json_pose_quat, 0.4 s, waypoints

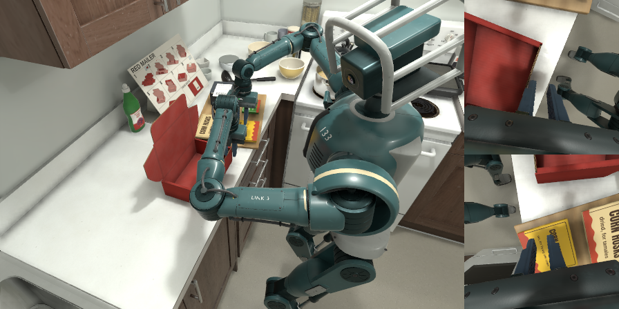R 426 -223 120, 0 12 -99, 100 8 0, 20. L 412 -41 117, 1 -10 -100, -100 -7 -1, 20. Base. Camera 159 638 788, 25 -68 -69, -95 -32 -3
{"right": {"position": [0.426, -0.223, 0.120], "rotation": [0.041, -0.678, -0.732, -0.041], "gripper": 0.020}, "left": {"position": [0.412, -0.041, 0.117], "rotation": [0.031, 0.730, -0.682, 0.037], "gripper": 0.020}, "base": [0.000, 0.000, 0.000]}

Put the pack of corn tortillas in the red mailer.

{"right": {"position": [0.426, -0.222, 0.120]}, "base": [-0.026, -0.041, -0.053]}
